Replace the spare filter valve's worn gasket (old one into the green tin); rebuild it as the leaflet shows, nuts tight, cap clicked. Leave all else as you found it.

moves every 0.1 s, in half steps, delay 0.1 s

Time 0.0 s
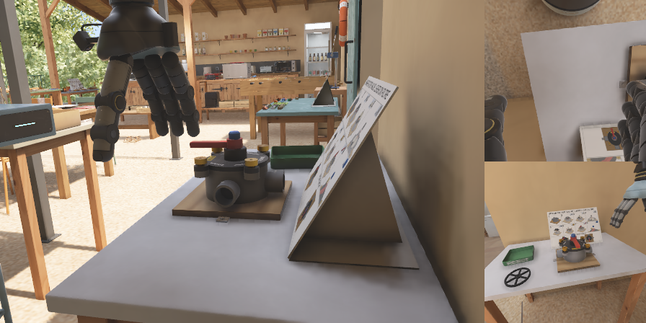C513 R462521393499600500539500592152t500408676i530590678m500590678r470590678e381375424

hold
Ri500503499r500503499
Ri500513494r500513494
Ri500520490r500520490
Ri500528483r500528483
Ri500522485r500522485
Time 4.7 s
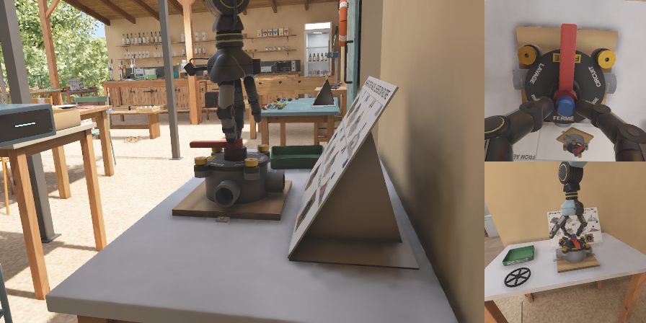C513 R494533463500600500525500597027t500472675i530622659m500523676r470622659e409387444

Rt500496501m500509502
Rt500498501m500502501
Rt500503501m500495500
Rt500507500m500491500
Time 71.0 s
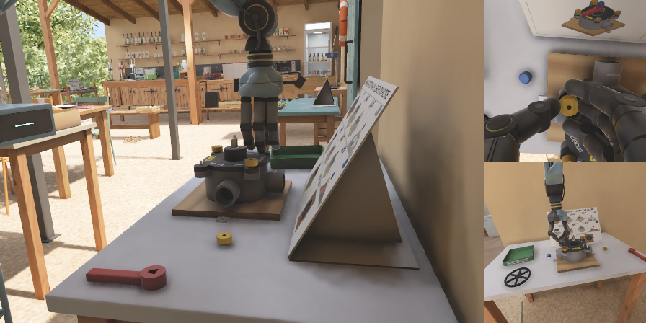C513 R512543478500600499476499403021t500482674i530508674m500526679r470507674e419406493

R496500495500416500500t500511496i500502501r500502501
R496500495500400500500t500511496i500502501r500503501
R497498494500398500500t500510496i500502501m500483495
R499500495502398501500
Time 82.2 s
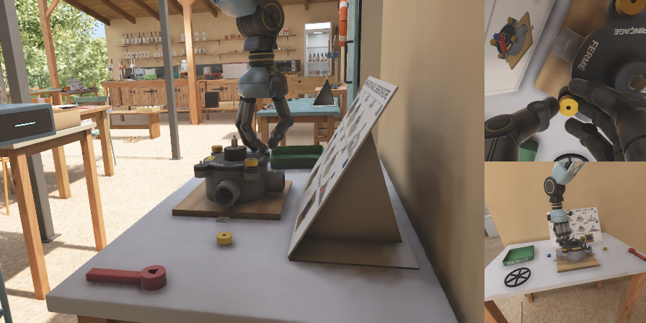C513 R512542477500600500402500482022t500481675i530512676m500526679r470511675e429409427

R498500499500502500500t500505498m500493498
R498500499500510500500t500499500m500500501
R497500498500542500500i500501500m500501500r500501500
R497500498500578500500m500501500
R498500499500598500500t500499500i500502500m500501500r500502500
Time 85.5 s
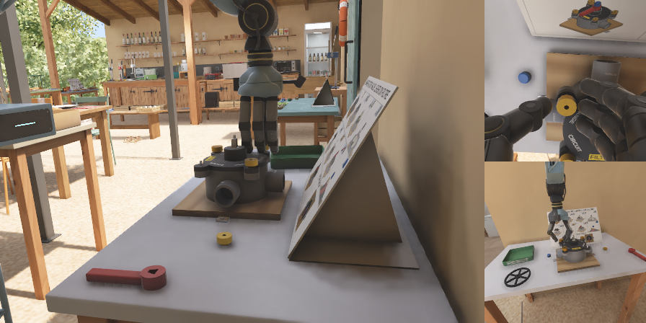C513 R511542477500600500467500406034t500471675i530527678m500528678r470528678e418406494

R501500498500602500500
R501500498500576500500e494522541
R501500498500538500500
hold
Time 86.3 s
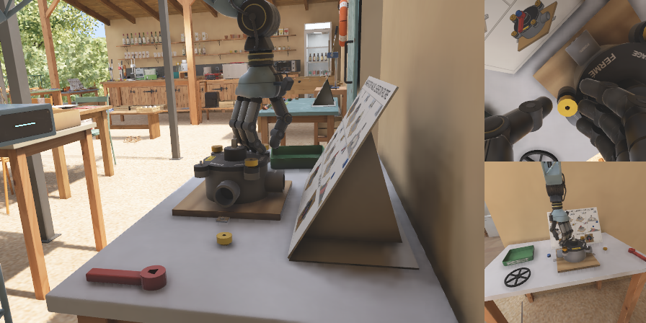C513 R512542477500600500413500450034t500470675i530527678m500528678r470528678e418411503

Rt500508500i500491500m500491500r500491500
R500500500500496500500t500506500i500495500m500497500r500494500
R502500501500496500500t500506500i500495500m500500499r500494500
R502500501500488500500t500505500i500496500m500501499r500496500
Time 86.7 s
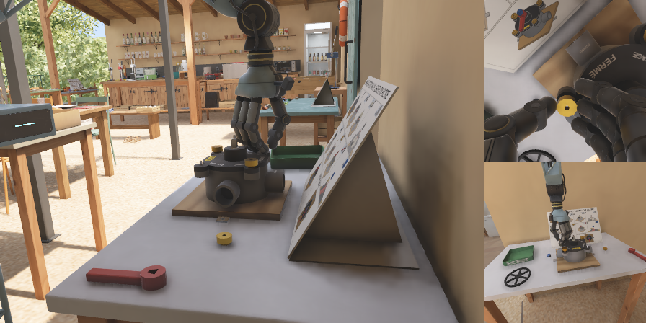C513 R512542477500600500415500448025t500477676i530520678m500525679r470520678e418410503

R499500502500458500500t500503499i500498500m500495499r500498500
R497500501498424499500t500506497i500497498m500491498r500497498
R497500501498404499500t500511495i500496498m500488497r500495497
R497498501500398500500t500512495i500496498
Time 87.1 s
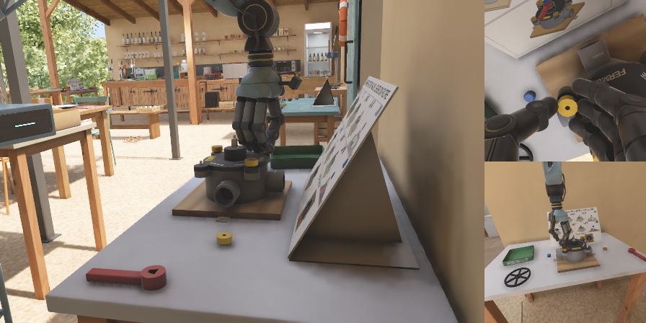C513 R512543477500600500439500421023t500479676i530516677m500525679r470516677e418409500

R498498499500398500500t500512495i500496499m500488497r500496499
R497498498500398500500r500498500
R497498498500398500500
R497498498500398500500t500511496
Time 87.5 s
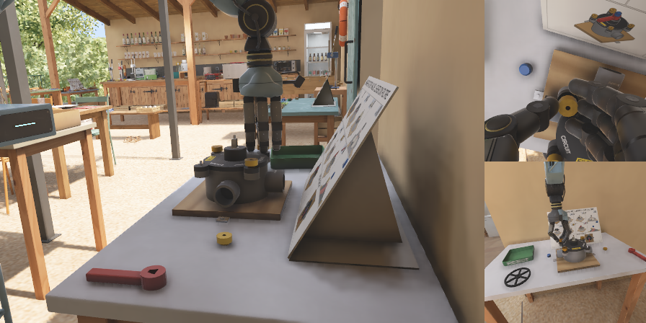C513 R511543478500600499506500400022t500480675i530512676m500525679r470512676e419404490

R498498496500398500500
R498498496500398500500
R498498496500398500500
R499498495502398501500e506490455
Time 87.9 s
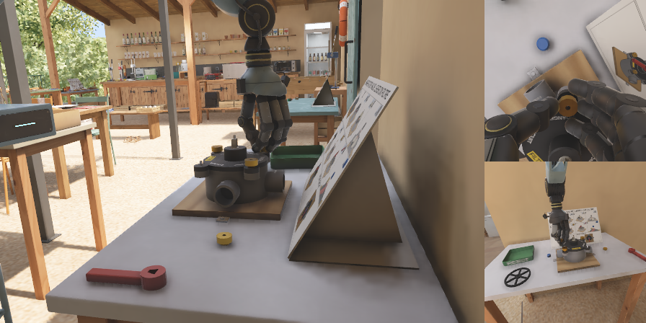C513 R511543478500600499570500429022t500480675i530512676m500525679r470511676e420401481

R500498496502398501500
R500498496500396500500
R500498496500394500500
R501498494500392500500
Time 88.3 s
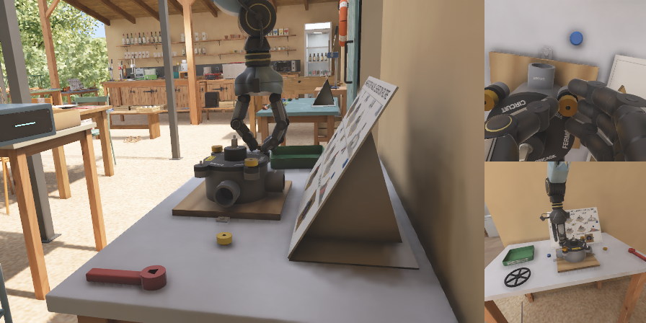C513 R510543477500600500600500494022t500480675i530512676m500525679r470511676e421400472

R503500495500394500500
R503498495500394500500
R504498498500394500500
R504498498499392502500
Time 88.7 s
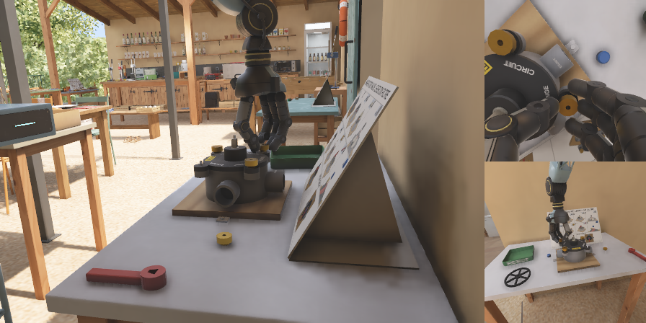C513 R510543476500600500577500564022t500480675i530512676m500525679r470511676e422399461

R504498498500392500500
R504500498500394500500m500486496r500499500
R504500498500398500500
R504500500498398499500
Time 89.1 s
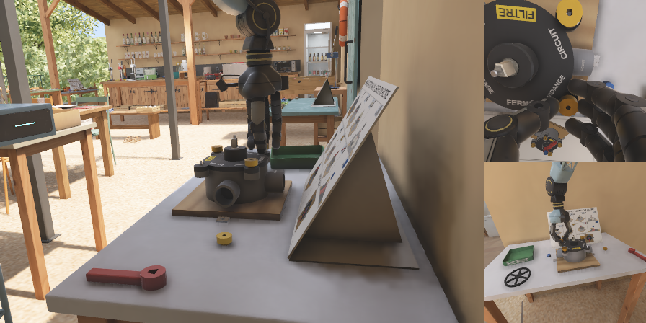C513 R511542476500600500513500599022t500481675i530512676m500526679r470511676e424400451

R504498500498398499500e508510463
R503500502500398500500
R503500502499398502500
R502500501500398500500
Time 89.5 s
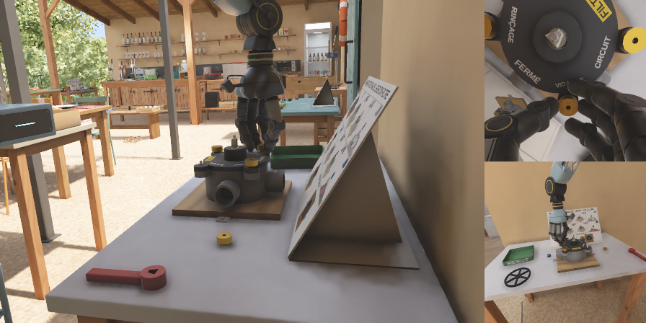C513 R512542476500600500445500583022t500481675i530512676m500526679r470510676e426403442

R501500503498398499500
R501500503500398500500
R501500503500398500500
R499500502500398500500
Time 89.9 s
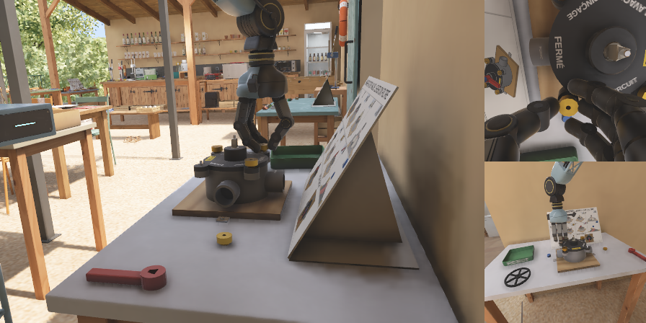C513 R512542477500600500403500526022t500481675i530512676m500526679r470510676e428406433

R499500502498422499500
R499500502500462500500
hold
hold
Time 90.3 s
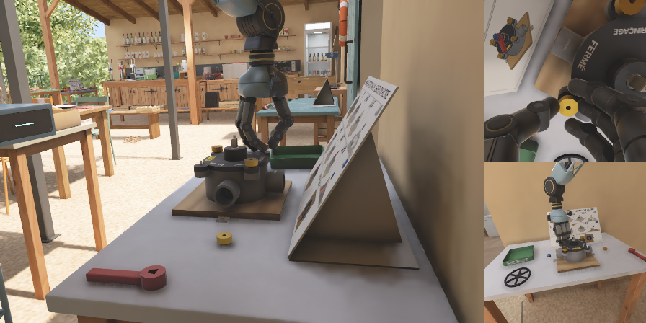C513 R512542477499600500402499482022t500481675i530512676m500526679r470510676e430410427

R498500499t500507498m500489497
R497500498501510498500t500502499m500497499
R497500498501544498500t500499500m500501500
R497500498500578500500i500501500r500501500
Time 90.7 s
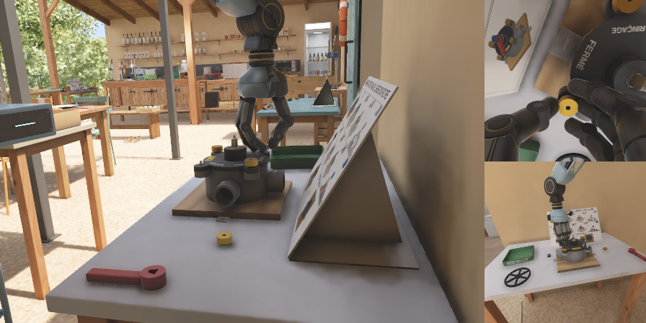C513 R512542477500600500401500487023t500479676i530512676m500526679r470510676e429409427

R499500497500598500500i500502500m500501500r500502500
R499500497500604500500t500500499m500502500
R498498496500604500500t500498499i500504500m500504500r500504500
R498498499500602500500t500492500i500511501m500506500r500511501e489480554
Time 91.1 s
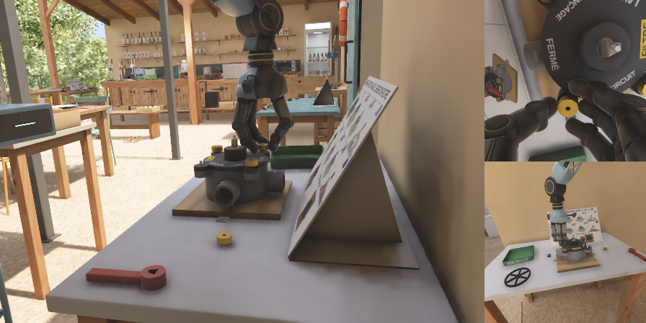C513 R512543476500600500415500553027t500478675i530514676m500528679r470512676e428406434

R498500499500602500500t500491500i500512501m500504499r500513501
R498498499500602500500t500494501i500510502m500500499r500511502
R498498499500602500500m500498499r500507501
R497500501500604500500i500503501m500497500
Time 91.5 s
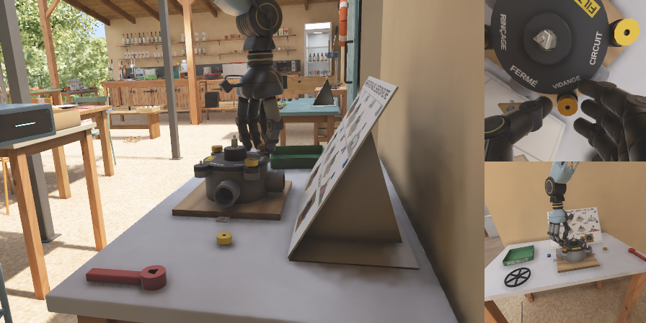C513 R512542476500600500471500596038t500470676i530525677m500532678r470525677e426402444

R497500501500606500500m500497500
R497498501500606500500m500497500
R498498499502606501500
R497500501502606501500
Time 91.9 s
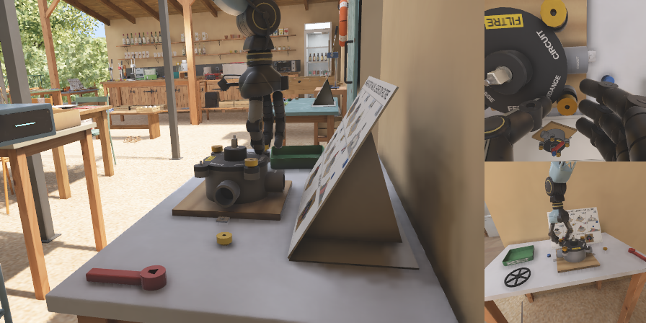C513 R511542476500600500543500590035t500470676i530527678m500528678r470527678e424400454

R499500502500606500500
R499500502500606500500
R499500502500606500500
R500500500500608500500
